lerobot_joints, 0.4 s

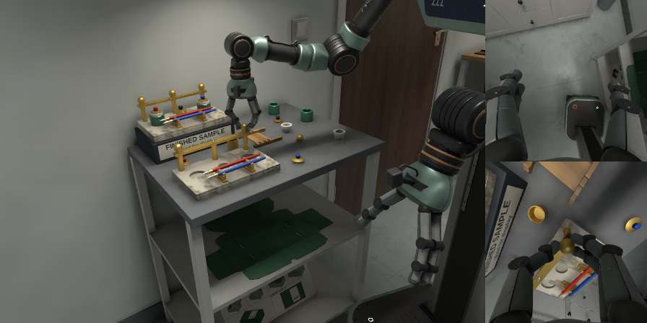R joints 15 25 90 25 -106 -142, 489 -386 105, 0 0 -100, -79 61 0, 16, tips 0 -17 146, 12 15 147, -12 17 147. L joints -13 1 125 1 -87 91, 431 241 112, 42 0 -91, 0 -100 0, 126, tips 0 75 145, 12 -74 147, -12 -74 147. Torso joints 853. Base. Camera 782 636 534, -24 -85 -46, -95 30 -6
{"right_j1.pos": 15.4, "right_j2.pos": 25.2, "right_j3.pos": 90.4, "right_j4.pos": 25.4, "right_j5.pos": -105.7, "right_j6.pos": -142.1, "right_grip.pos": 12, "right_thumb_x.pos": 0.0, "right_thumb_y.pos": -17.1, "right_thumb_z.pos": 145.7, "right_index_x.pos": 11.5, "right_index_y.pos": 14.6, "right_index_z.pos": 146.6, "right_middle_x.pos": -11.5, "right_middle_y.pos": 16.6, "right_middle_z.pos": 146.8, "left_j1.pos": -13.0, "left_j2.pos": 1.4, "left_j3.pos": 125.2, "left_j4.pos": 1.3, "left_j5.pos": -87.3, "left_j6.pos": 90.9, "left_grip.pos": 100, "left_thumb_x.pos": 0.0, "left_thumb_y.pos": 75.1, "left_thumb_z.pos": 145.4, "left_index_x.pos": 11.5, "left_index_y.pos": -74.1, "left_index_z.pos": 146.5, "left_middle_x.pos": -11.5, "left_middle_y.pos": -74.1, "left_middle_z.pos": 146.5, "t1.pos": 852.7, "forward.pos": 0.0, "left.pos": 0.0, "turn_left.pos": 0.0}

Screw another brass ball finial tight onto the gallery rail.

{"right_j1.pos": 15.0, "right_j2.pos": 25.4, "right_j3.pos": 91.0, "right_j4.pos": 25.2, "right_j5.pos": -105.8, "right_j6.pos": -89.0, "right_grip.pos": 0, "right_thumb_x.pos": 0.0, "right_thumb_y.pos": -4.0, "right_thumb_z.pos": 140.5, "right_index_x.pos": 11.5, "right_index_y.pos": 8.2, "right_index_z.pos": 143.1, "right_middle_x.pos": -11.5, "right_middle_y.pos": 4.6, "right_middle_z.pos": 142.8, "left_j1.pos": -13.0, "left_j2.pos": 1.5, "left_j3.pos": 125.2, "left_j4.pos": 1.4, "left_j5.pos": -87.3, "left_j6.pos": 90.9, "left_grip.pos": 100, "left_thumb_x.pos": 0.0, "left_thumb_y.pos": 75.2, "left_thumb_z.pos": 145.4, "left_index_x.pos": 11.5, "left_index_y.pos": -74.1, "left_index_z.pos": 146.5, "left_middle_x.pos": -11.5, "left_middle_y.pos": -74.1, "left_middle_z.pos": 146.5, "t1.pos": 852.7, "forward.pos": 0.0, "left.pos": 0.1, "turn_left.pos": 0.0}
